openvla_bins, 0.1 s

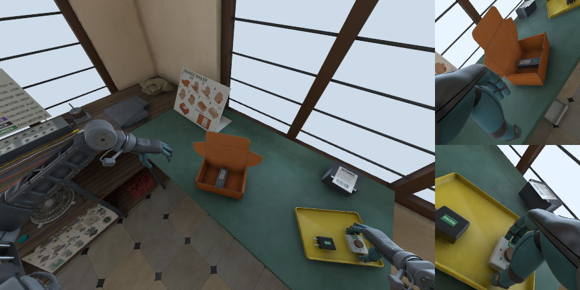R 519 371 545, 0 64 77, 9 -76 64, 65, tips 15 5 125, 21 85 125, 4 85 125, -13 86 122. L -239 71 592, 0 64 77, -91 32 -27, 60, tips 14 -10 124, 21 -84 125, 4 -84 125, -13 -84 121. Base. Camera 677, 0 -65 -76

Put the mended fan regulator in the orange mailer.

128 128 128 128 128 128 156 128 129 128 128 127 128 128 127 128 128 127 128 128 128 128 128 128 128 159 128 128 128 128 128 128 128 128 128 128 128 128 128 128 128
